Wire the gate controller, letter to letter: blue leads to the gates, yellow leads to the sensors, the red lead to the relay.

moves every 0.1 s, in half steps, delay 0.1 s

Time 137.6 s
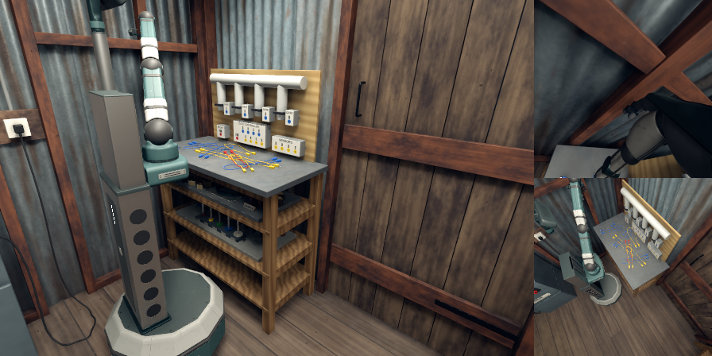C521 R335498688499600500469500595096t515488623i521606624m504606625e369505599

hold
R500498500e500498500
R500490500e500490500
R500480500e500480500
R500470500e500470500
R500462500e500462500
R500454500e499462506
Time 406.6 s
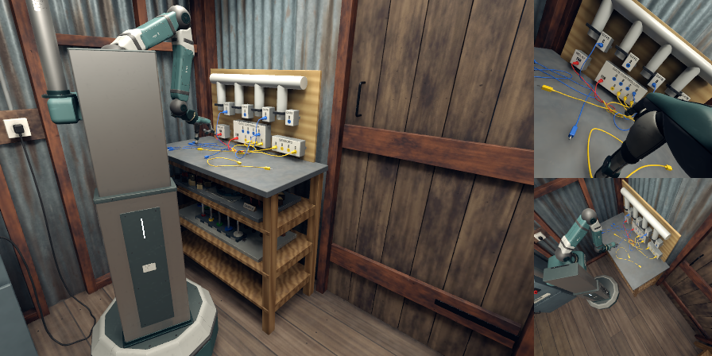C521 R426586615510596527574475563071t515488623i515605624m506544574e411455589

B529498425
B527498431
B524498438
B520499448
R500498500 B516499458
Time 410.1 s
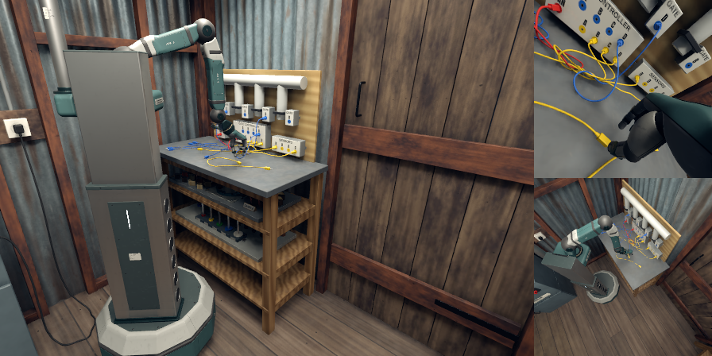C521 R465608612502600497585500553015t515525624i516568625m506544575e432467591

R495540505
R495544505502500500500
R497536504
R500522502
R500512502
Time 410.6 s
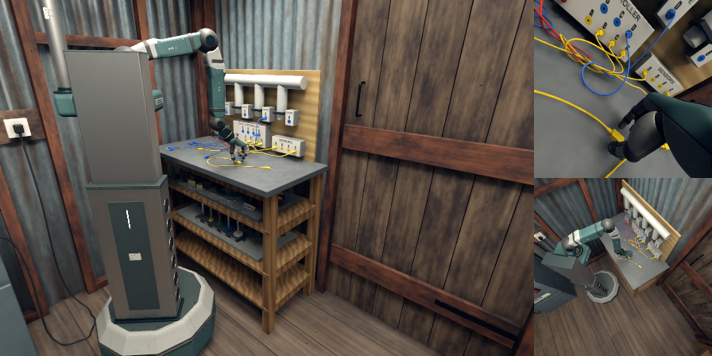C521 R464617613502600497585500553015t515525624i516568625m506544575e434476593

hold
R498500500
hold
Rt500504500i500496500
hold
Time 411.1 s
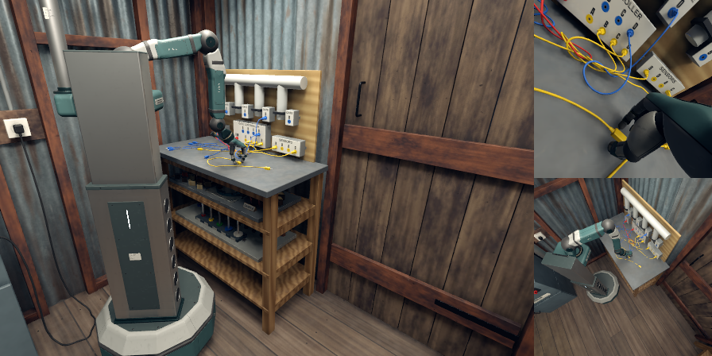C521 R463617613502600497585500553014t515526624i516567625m506544575e434477593

Rt500504500i500495500
Rt500504500i500495500
Rt500504500i500495500
Ri500495500
Rt500504500i501495500
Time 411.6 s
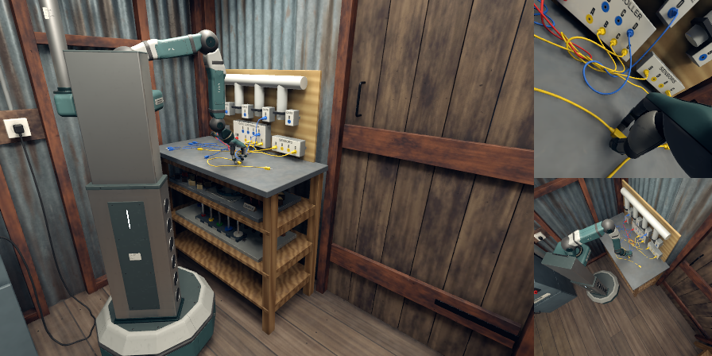C521 R463617613502600497585500553005t516532624i516560626m506544575e434477593

Rt500504500i501495500
Rt499501499i500498499
Rt500503499i500495498m500500498
Rm500500497
R502500502495492497500t501505499i501495499m500500497
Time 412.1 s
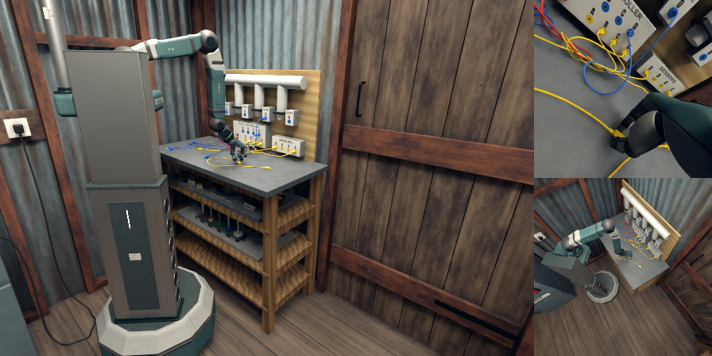C521 R463617613502600497585500553003t515533624i516557625m506544573e434477593

R501500504489482492500m500500497
R501500506483468484500
R500502510476456479500m500500497
R500504512471446470500
R498504512471442461500
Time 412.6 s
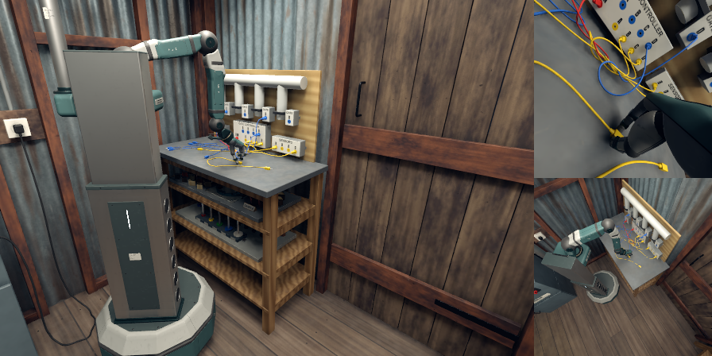C521 R464617614517597486568499574003t516533624i516557626m506544569e433477595

R496506509473442454500
R496508509474446448500
R494510507478454449500
R493510507483462452500
R495508505488474461500
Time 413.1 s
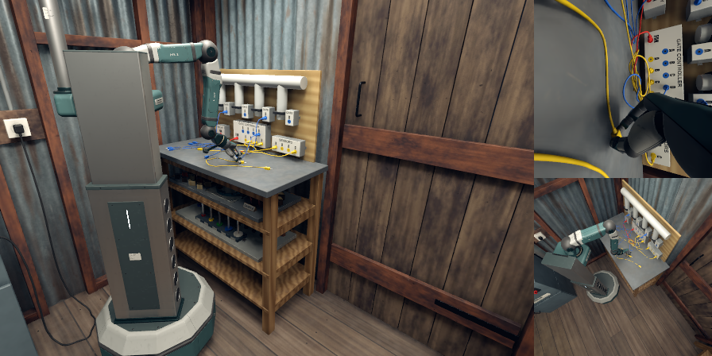C521 R465618617567572485523499597003t515533624i516557626m506544568e432489600

R497506504493484474500
R498504502497492485500
hold
hold
hold
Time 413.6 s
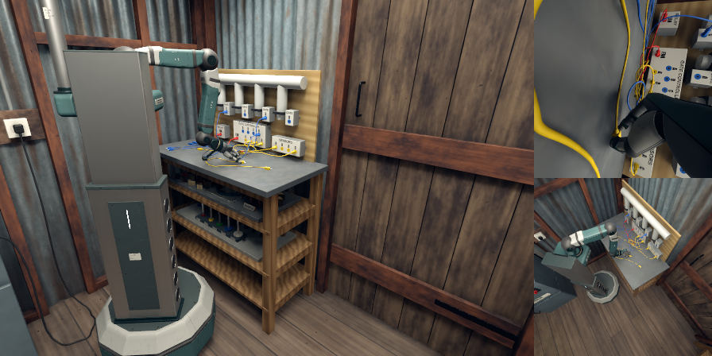C521 R465618617577562488515500599003t515532624i516557626m506544568e432494601

Rt502510497i501492497
Rt502517495i502486495m500500499
Rt503521492i503482492m500500497
hold
Rt503520493i504481492m500500497
R502498500m500500497
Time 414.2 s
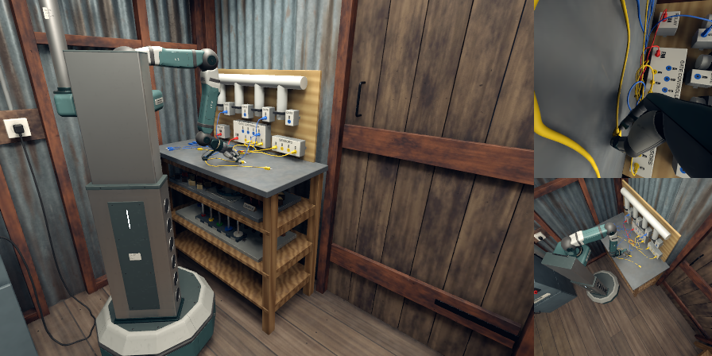C521 R465618617577562488516500599001t516534624i516556625m506544566e432494601

R498492500498500502500m500501498
R493490496493498503500t503519493
R502466498490496500500i493486494m500501499
R516434501487494495500t506514495i491489495
R533412501483492494500
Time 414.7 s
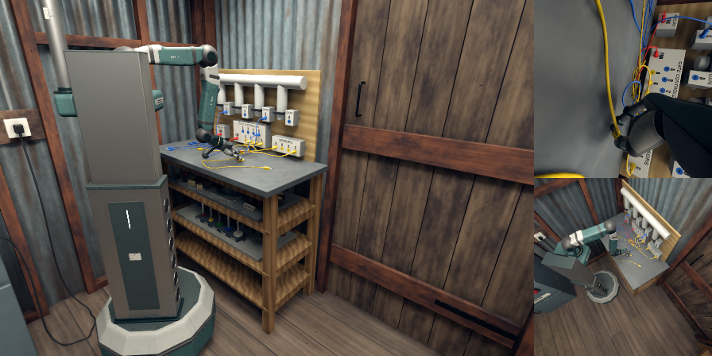C521 R466611618578561487513504599000t509539622i526554626m506545563e431484601

R547404501477492493500t508513496i496483492
R559410500471488492500i500481492
R562422496463482490500t506517495i503480492
R555446491455474489500t504519494
R544472484447468487500t502520493i503479491
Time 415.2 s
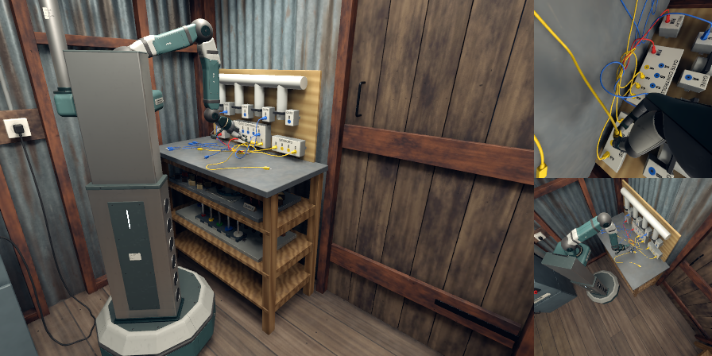C521 R479588617585551483502529596001t511535624i519555626m506545563e427461593

R537492479442462486500i498482492
R533500476439456488500i497484493
R532504474441454490500t509517494i500483492
R535508477445456491500i503480491
R549520490455462493500t509517494i501481491
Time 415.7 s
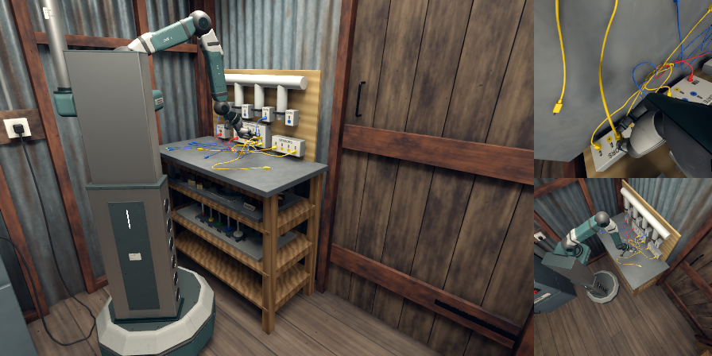C521 R489586613594534495477574564000t505538622i521553625m506545563e429460589

R565536503464468497500t508516495i498484493
R580556518474476499500i502482492
R590568531482484498500
R588566538490490500500
R577556542494492499500
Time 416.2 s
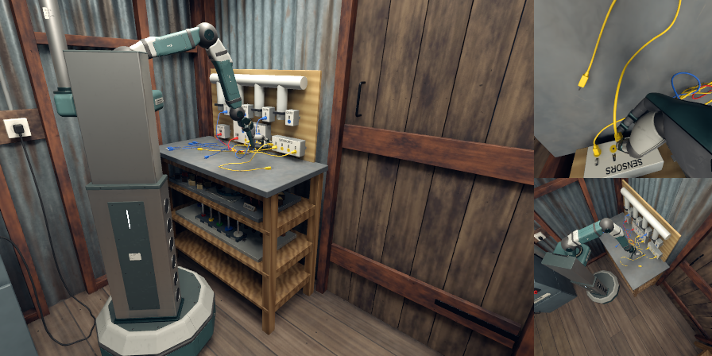C521 R508599617595531509468588535000t504536623i516554625m506545563e436478590

R559538541496494499500
R542522535498496500500t508518494i504481491
R527510528
R515506517500498500500
R506502509
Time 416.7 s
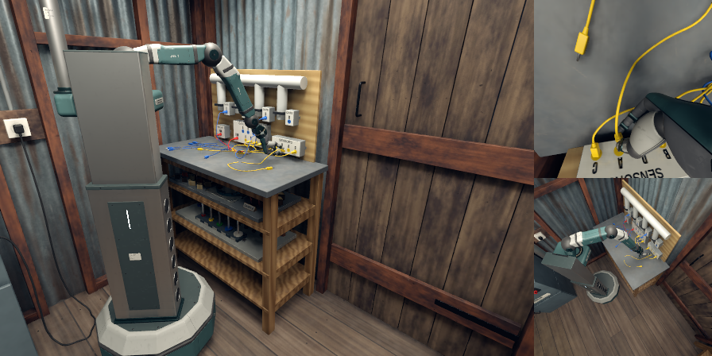C521 R521607626594531512467589531000t504535623i516553625m506545563e437490591

R501500504t507518495
hold
hold
Rt508519494
hold
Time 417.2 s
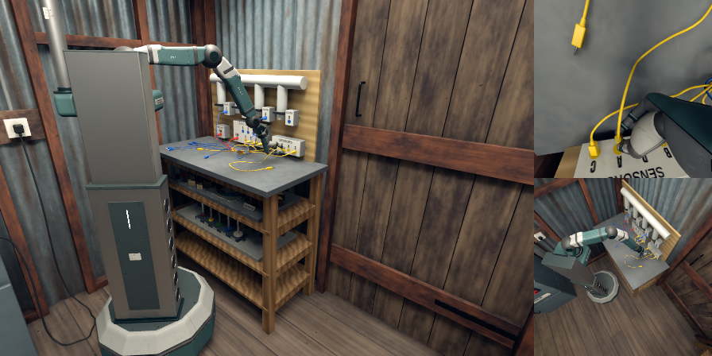C521 R522607627594531512467589531000t501535622i517551624m506545563e437491592

Ri503485493
hold
hold
hold
R500502500505502495500t517518495
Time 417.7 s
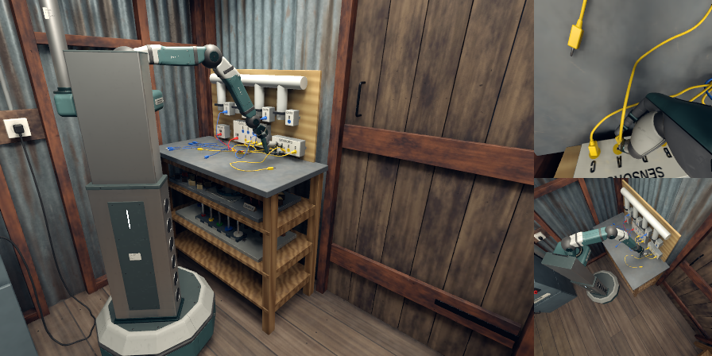C521 R522607627594531512467589531000t500537622i517551624m506545563e437491592

R500504500511504488500
R500508502521508478500
R501510504529510469500
R499514504533510466500
R500512502533510466500
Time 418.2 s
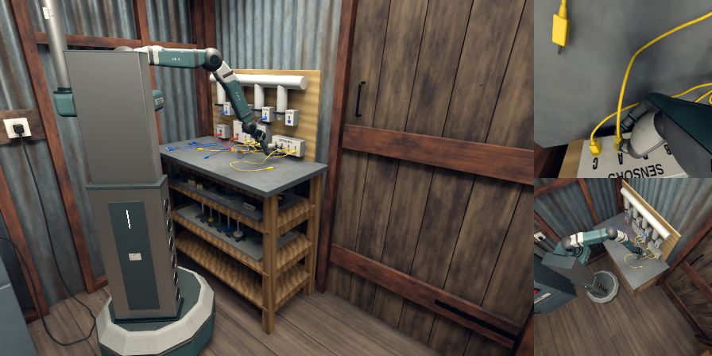C521 R522608627599512510485587548000t503535623i517551624m506545563e438498592

R500508502526506475500
R498506502518504483500
hold
R500500502503500496500
R500500500
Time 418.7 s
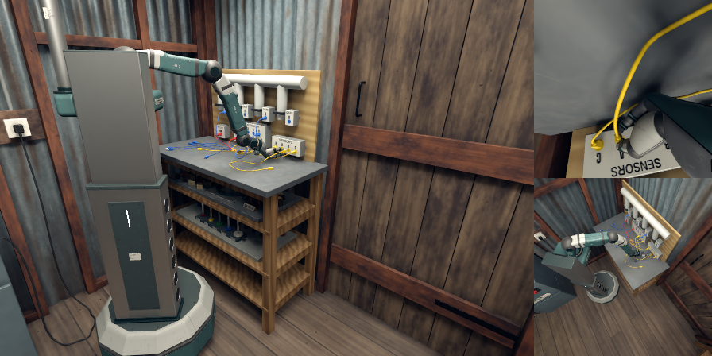C521 R522609627600494506501578563000t504535623i517552624m506545563e437506592

hold
hold
hold
R500498502501502504500
R501498504503502507500
R503496505504504509500
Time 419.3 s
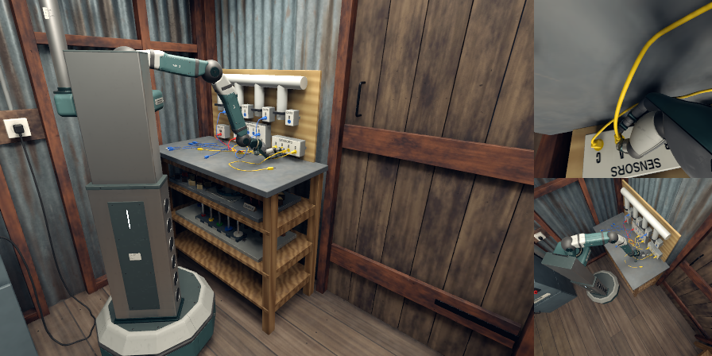C521 R522609627600496505500578563000t504535623i517552624m506545563e437505592

R503496505504504509500
hold
hold
R502500502
R505500505
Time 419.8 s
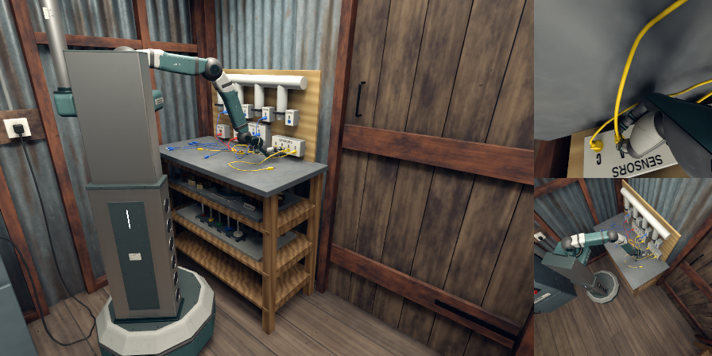C521 R523608628600500503497576565000t504535623i517552624m506545563e437504592

R509500508500500502500
R508500510
R507498507
hold
hold
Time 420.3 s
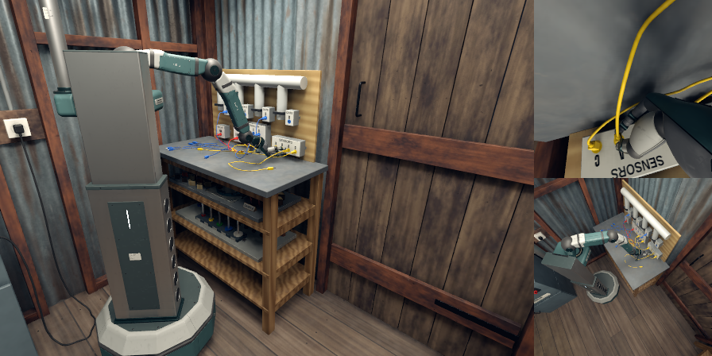C521 R524609630600502504496576565000t505534623i517552624m506545563e437505593

R506500501
R510500502
R511498504
R513496507
R514494509
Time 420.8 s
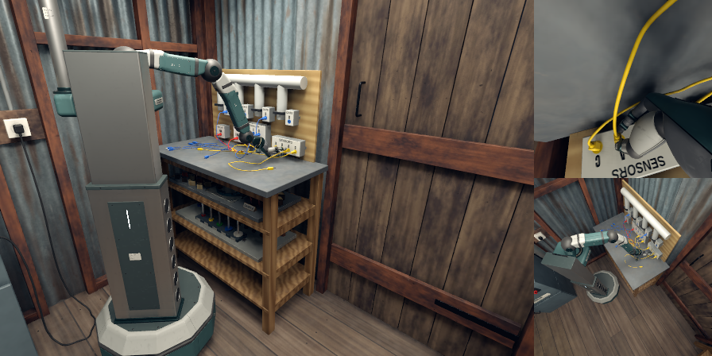C521 R525609630600502504496576564000t506534623i517552624m506545563e437505593

R513496509
R511494508
hold
hold
hold
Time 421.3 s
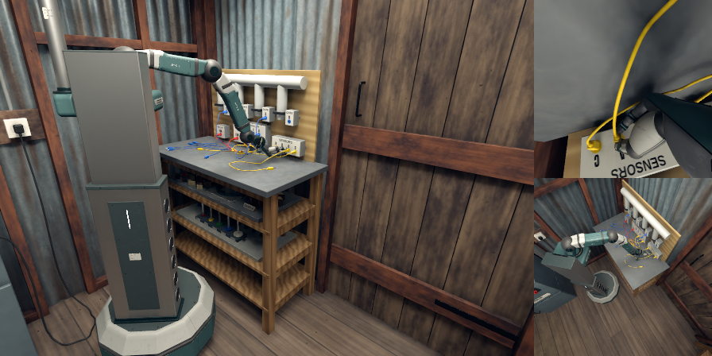C521 R525609631600502504496576564000t506533623i517551624m506545563e437506593

R507496504t511520494i502487494m500500501
R504498501t510512498i500496498m500498503
R504498501500500500500t509502500i498506501m500499506
R502498498498500500500t509499501i498509501m500498507
R499496496485494501500t508500501i498509501m500500505
R494498489471488504500t506500500i499506500
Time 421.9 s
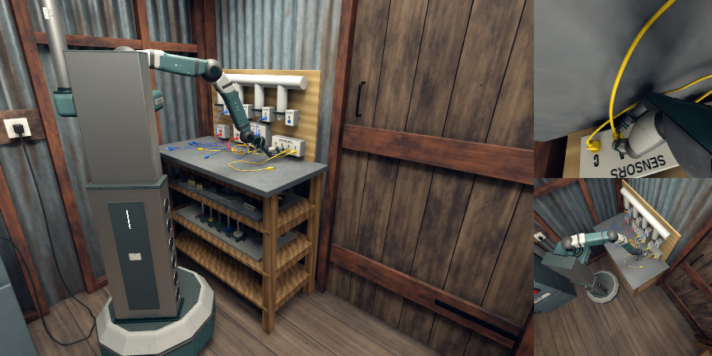C521 R525608630600502504496577563005t513531625i516559625m507543570e437504593

R491496484457480510500i499504500m500500502
R489494482449474512500m500500502
R491492484453474511500i500500501m500500502
R495492487465478509500t498500500i500498500m500500502
R498496491481488504500t498500500
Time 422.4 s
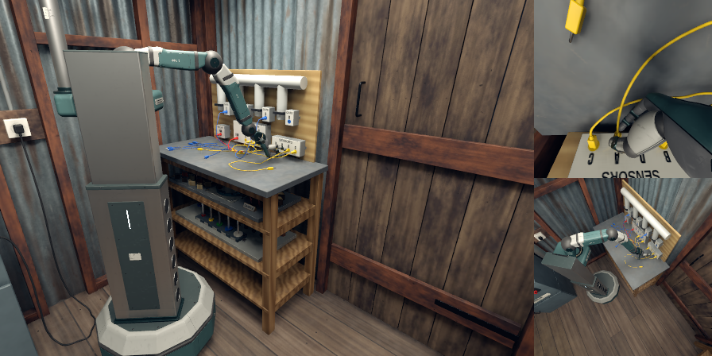C521 R523607628597514522480594527007t517532624i515564626m507544573e438495591

hold
R500500498
hold
R500498498500500500500
R500500500i500499500
R500502500t500505500i501495500
R500504500
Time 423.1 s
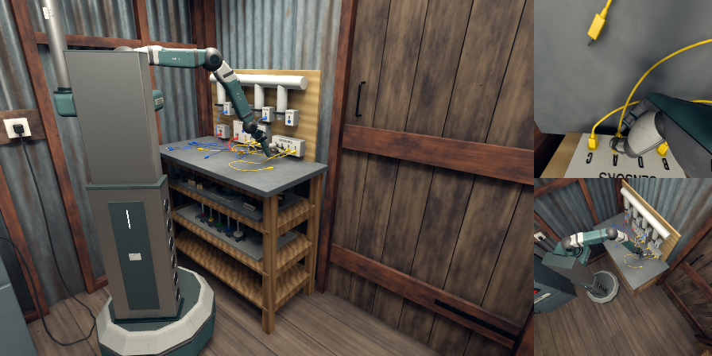C521 R523607627596517524478595521005t516532624i515561625m507543574e438494591

Ri501495500
R500502500t499504500i500495500
Rt499504500i500495500
Rt500501499i500498499
Rt500508497i501491497m500500499
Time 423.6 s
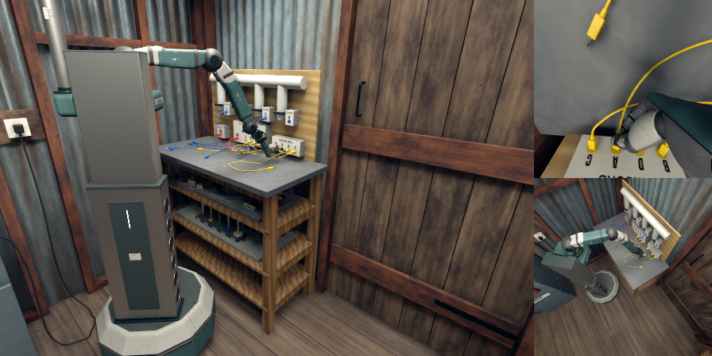C521 R522608627596517524478595521000t515537625i516555626m507543574e438495591

Rt501514495i502485494m500500497
R500498500t501518494i503482493
R502496500m500500497
R502496500t502518494m500500497
R502496500i503482493m500500497
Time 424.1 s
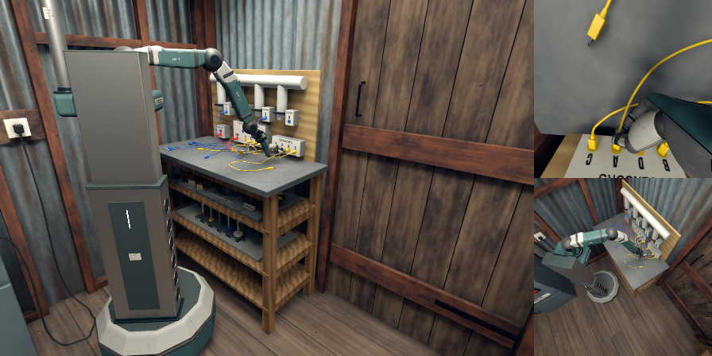C521 R523608627596517524478595521000t515539624i516554626m507544570e438494591

R505498503t502518493i504481492m500500497
R509498508m500500497
R512496513t502518493m500500497
R517494518m500500497
R521494519500498498500
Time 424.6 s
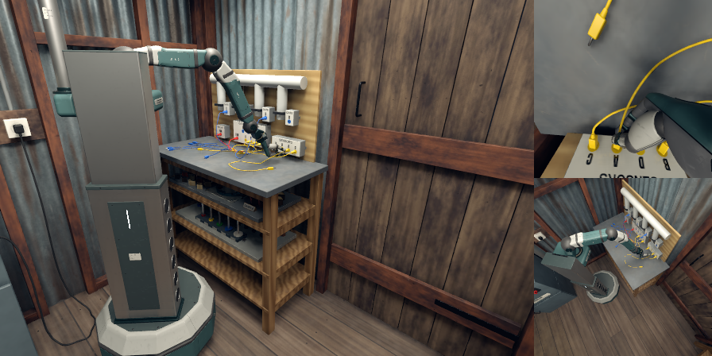C521 R523608627595518524477595521000t515539624i516553625m507544565e438495591

R522492521m500501498
R519496518
R516492520
hold
hold
R512494513500498498500t501516494i503485494
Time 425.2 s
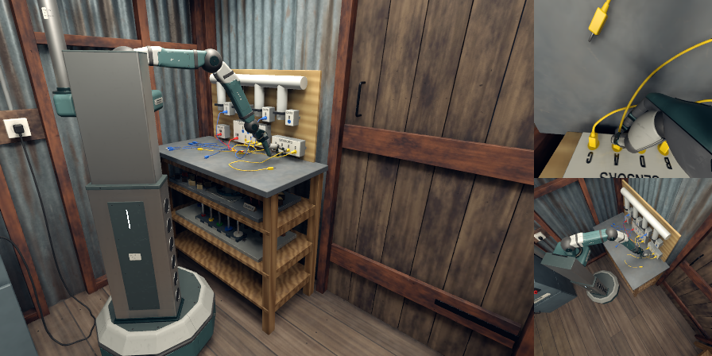C521 R524607628595518524477595521000t516538624i516552625m507545563e438495591

R507496507t500505497i501497498m500500503
R503498505500500500500t499492500i499510500m500498508
R502500500t498487500i498515500m500499507
R491498496t498486500i497516500m499500506
R475496491t499492500i498510500m500500502
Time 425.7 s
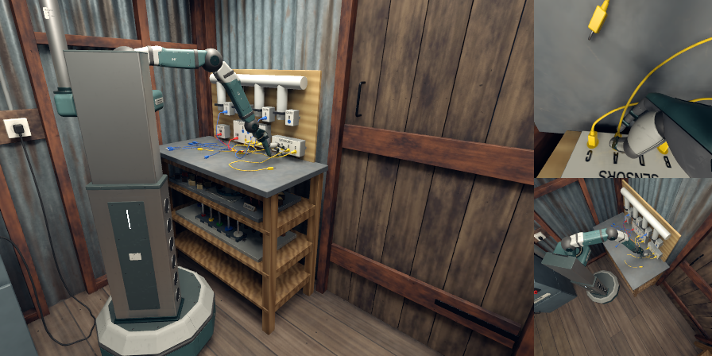C521 R523607628595518524477595520013t515527624i516566625m506543571e438494591

R453486488502500500500t500498500i499504500m500500502
R434478482505504503500m500500502
R413462478513510507500
R399448473518516512500i500499500
R391436474523524515500
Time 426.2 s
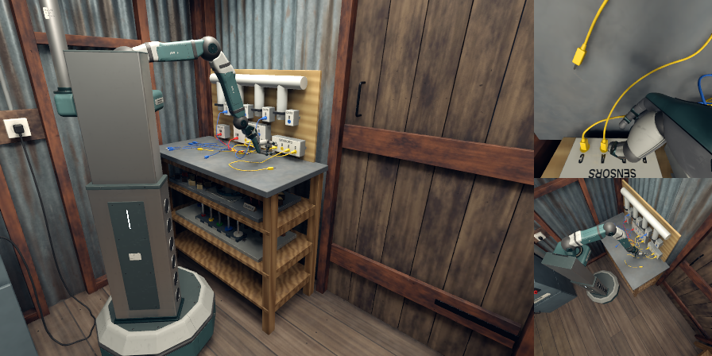C521 R505599622596521520474592529017t515525624i515570625m506543574e435478592

R390434478529528518500i500498500
R390444500534530523500
R390458527539534528500
R392474558542536533500
R394486580545538538500
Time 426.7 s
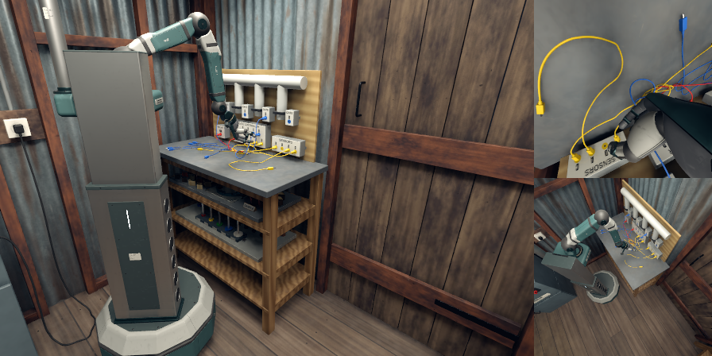C521 R475587624592540502469570564016t515525624i515569625m506543574e422458597

R393492593545540542500
R393494596542540545500
R392494598539542547500
R392496598537542548500
R392496598535544550500
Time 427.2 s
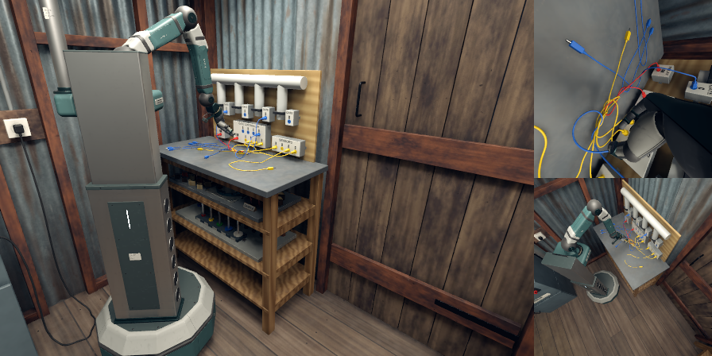C521 R447587647567574492479529593016t515525624i515569625m506543574e407452608

R394496599532546552500
R395498597530546551500
R395504593526546550500
R399524584521542547500
R406548573518536542500
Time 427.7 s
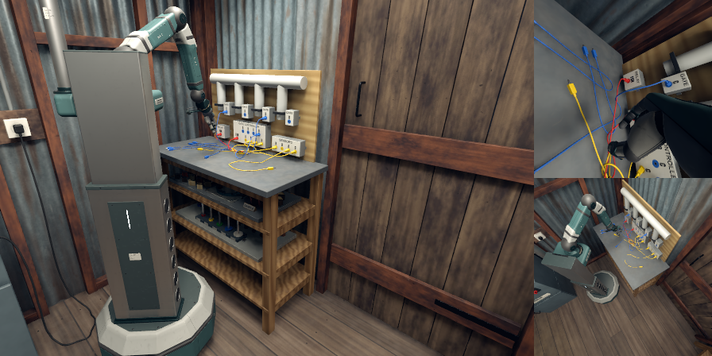C521 R420589670525597494512503599016t515525624i515569625m506543574e394453617

R417570557514528533500
R430580541509522526500
R448568526507514518500
R466544516504508511500
R484520509503504505500
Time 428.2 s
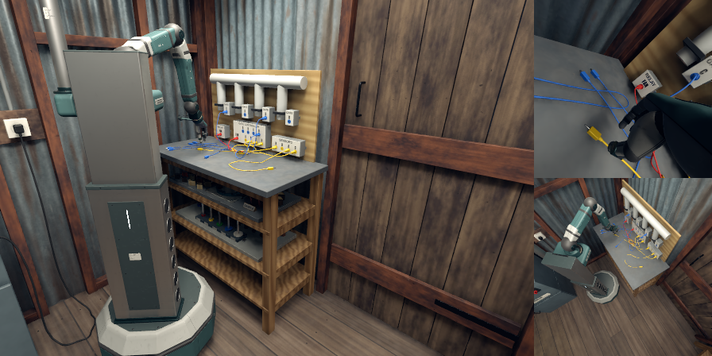C521 R404605679503600499529500596016t515525624i515569625m506543574e389467627

R493506503
hold
hold
R496512501500498500500
R491526502500496500500
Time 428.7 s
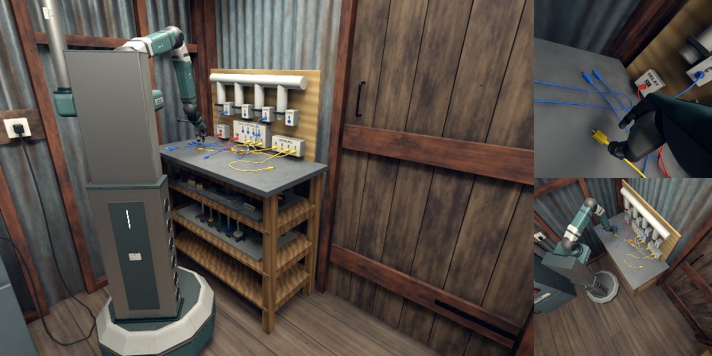C521 R402607680502600500530500595016t515525624i515569625m506543574e388470629

R487540503498496500500
R487546503500496498500
R491538502500496498500
R496524501
hold
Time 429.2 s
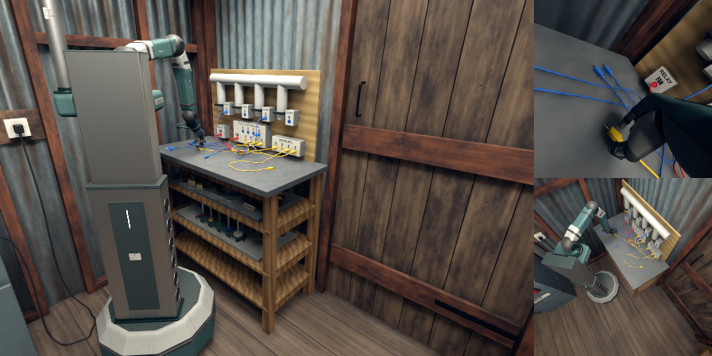C521 R400617681503600499527500596016t515525624i515569625m506543574e387479632

hold
hold
R500500498t500504500i500496500
hold
Rt500504500i500495500
R500500500t500504500i500495500
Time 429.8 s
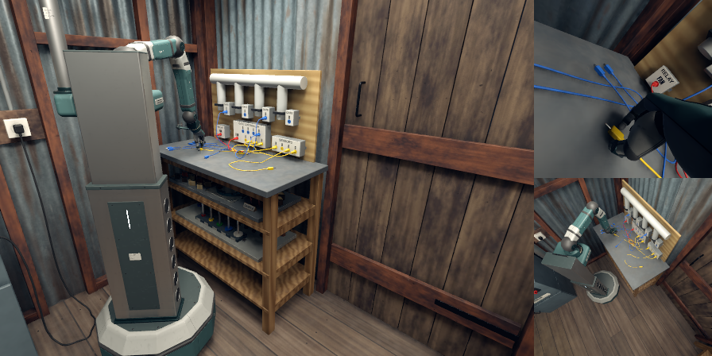C521 R400617680503600499527500596011t515528624i515565625m506543574e387479632

Rt500504500i500495500
Rt500504500i501495500
Rt500504500i501495500
Rt500504500i501495500
Rt500501500i500498500
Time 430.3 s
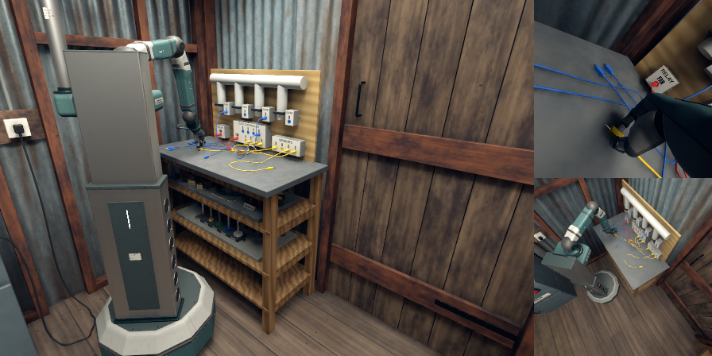C521 R400617680503600499527500596003t515533625i516559626m506543574e387479632

Rt500503499i500496499m500500498
R500500500501506504500i500496498m500500497
R502500502504514509500t500506498i501494498m500500497
R505500503509528518500t500506499m500500497
R509502504515544528500m500500497
R512502502521556535500
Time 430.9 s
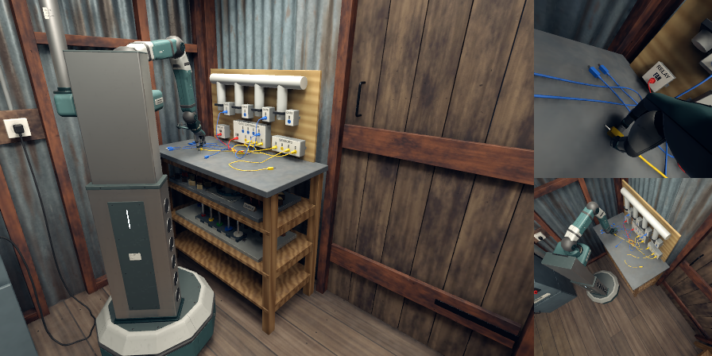C521 R400617681494600504541499591002t515534625i516558626m506544570e389480631

R514504501530562541500
R512504500539562541500
R513508498547558540500
R511510496552552537500
R507512493554544534500
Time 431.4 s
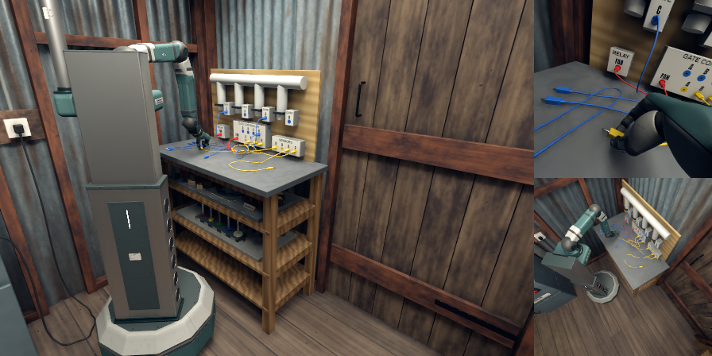C521 R402617683471585545582498556002t515534625i516558626m506544569e392489632

R507512493549532528500
R505510495537522520500
R505506497522512511500
R502504498
hold
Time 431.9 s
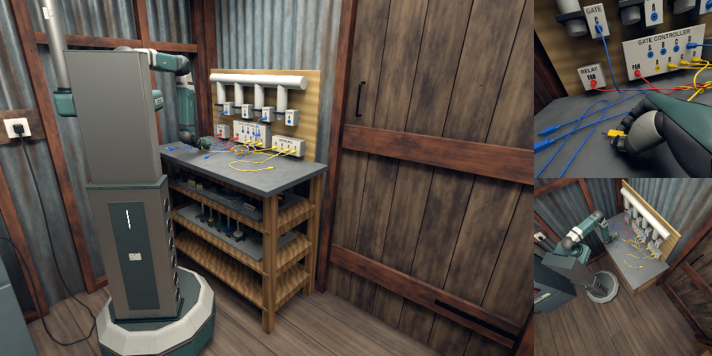C521 R403618683470559575593501536002t515534625i516558626m506544569e393501632

hold
Rt501510497i501491497
Rt502517494i503484494m500500499
Rt502521492i503480492m500500497
hold
Rm500500497
R500500500m500500497
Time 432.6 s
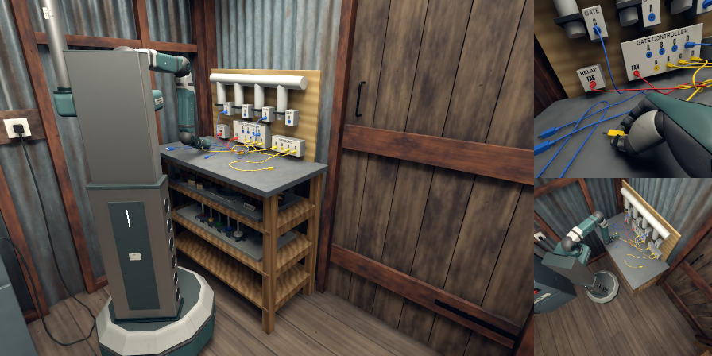C521 R403618683470559575593500537000t516535624i516557625m507544566e393501632

R500490500m500501498
R502478500500500502500
R506456499499502504500
R511436494499506506500
R525416487498510508500
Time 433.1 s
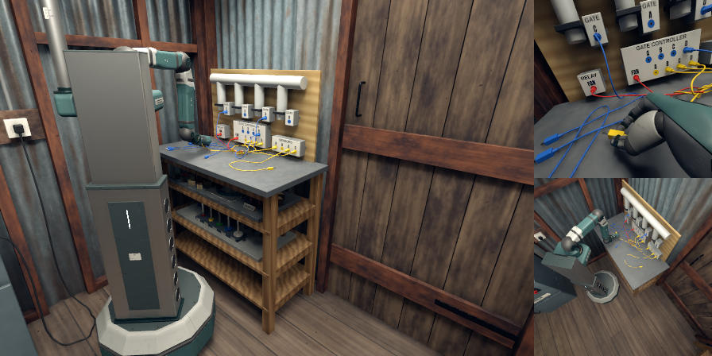C521 R405610682470559575594503535001t515535624i516557626m507545564e394492631

R539406477498514510500
R554408466498518512500
R566418454497524514500
R579440441497528514500
R588464430497532516500
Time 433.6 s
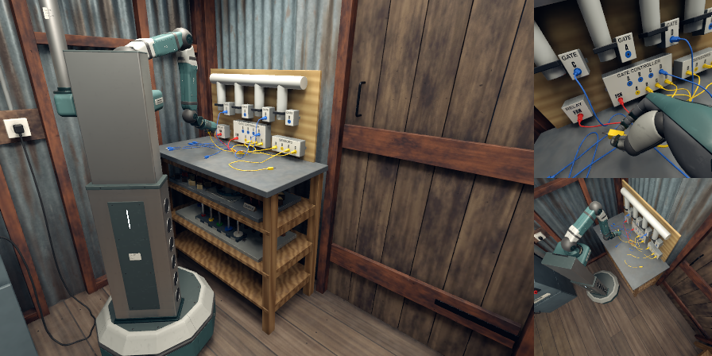C521 R420588672479558579598514516001t515535624i516557626m507545564e402468622

R594484419499536516500
R597496416499538516500
R598502412499538516500
R598502410500540518500
R598500410500540518500
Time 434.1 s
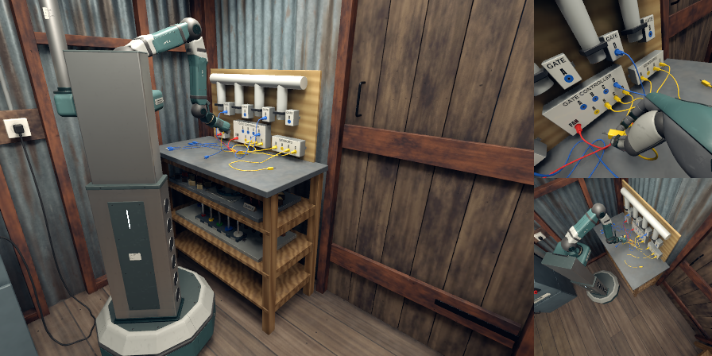C521 R445586651497556583594529483001t515535624i516557626m507545564e416462608

R600500410501540516500
R600500410503540515500
R600502410503540515500
R601504414503538515500
R601510425503534515500
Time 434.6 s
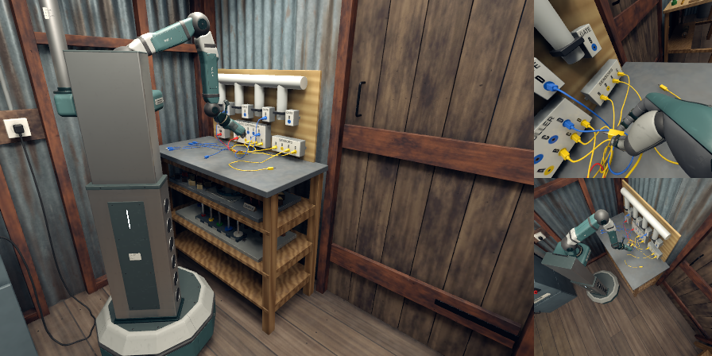C521 R472586629518555581577544453001t515535624i516557626m507545564e427460592

R602526449502528513500
R604542472502520509500
R605556497503514507500
R604564513501510506500
R593560523501506504500
